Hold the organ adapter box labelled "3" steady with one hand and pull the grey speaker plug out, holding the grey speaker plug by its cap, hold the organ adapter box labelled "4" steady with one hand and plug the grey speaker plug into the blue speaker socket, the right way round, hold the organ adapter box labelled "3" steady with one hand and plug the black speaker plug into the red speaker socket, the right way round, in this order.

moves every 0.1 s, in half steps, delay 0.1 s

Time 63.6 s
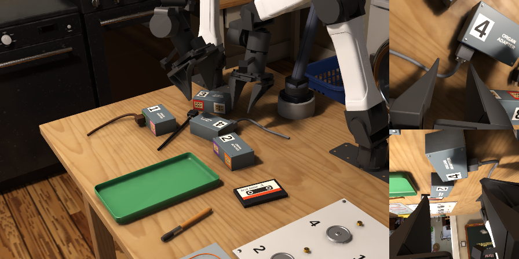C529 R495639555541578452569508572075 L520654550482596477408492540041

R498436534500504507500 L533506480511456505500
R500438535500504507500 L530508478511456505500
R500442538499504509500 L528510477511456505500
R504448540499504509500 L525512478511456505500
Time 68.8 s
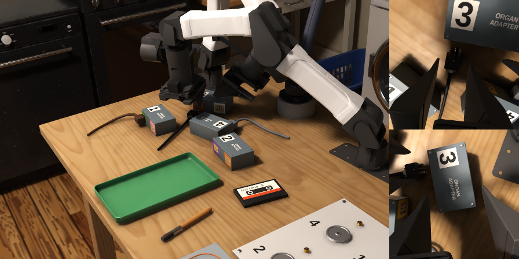C529 R511655583457588519543501590075 L488659574507598517590501457041

L497532498501500498500
L498530499
L498524499
L498518499
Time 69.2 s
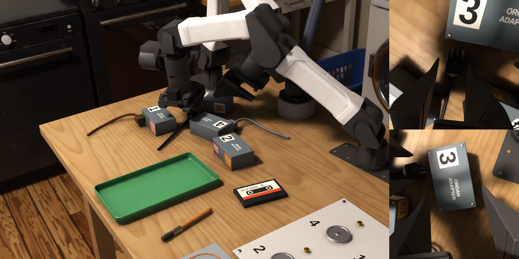C529 R511655583457588519543501590075 L487664574508598517590500457041

L499510502
hold
hold
hold
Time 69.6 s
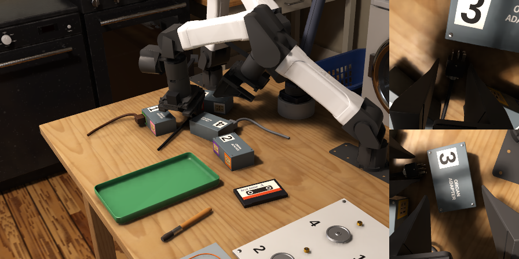C529 R511655583457588519543501590075 L487666574508598517590500457041

L501506498
L500506496501498498460
L499504497
hold
hold
